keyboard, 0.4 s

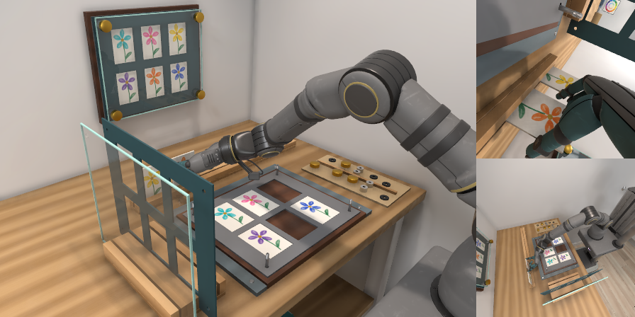R -117 443 823, -61 44 66, -73 0 -68, 54, tips 13 -6 105, 13 84 105, 5 36 62. Base. Camera 511, 1 45 89, 100 -2 0

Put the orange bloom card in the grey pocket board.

> r1 x13 thumb 0 8 0 index 0 -7 0
